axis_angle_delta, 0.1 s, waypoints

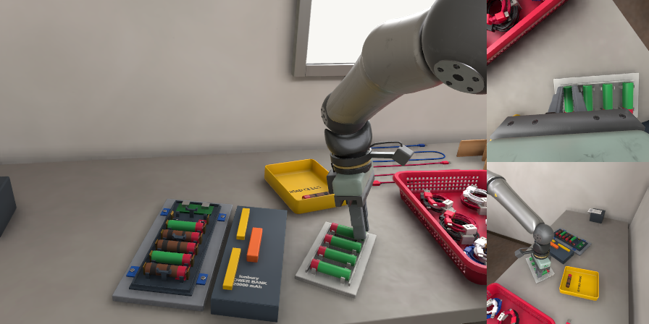R 267 -399 852, -21 14 -97, 57 82 0, 16. Camera 604 216 1301, -17 -89 -43, -98 17 3

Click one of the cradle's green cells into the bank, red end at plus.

position: 1.3 -0.5 5.0; rotation: 0.00 -0.01 1.00 8.5; gripper: 0.0
